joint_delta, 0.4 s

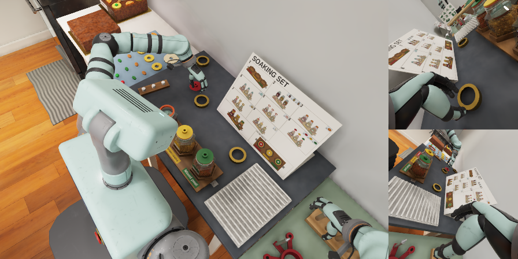R joints 86 109 -71 106 155 -74 -27, 442 -370 1053, 0 0 -100, 51 86 0, 67, tips 13 0 104, 20 79 106, 6 79 106. L joints 80 82 -80 88 148 -62 -44, 535 311 919, -1 -1 -100, -36 93 -1, 29, tips 13 -18 105, 20 -61 106, 5 -60 106. Torso joints 207. Base. Camera 65 -275 1745, 33 42 -84, 81 -59 2

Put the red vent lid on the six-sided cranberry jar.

R500501500500500499500501t500500500i500500500m500501500 L425423588290539377422501t500500500i500500500m500500500 B500500500
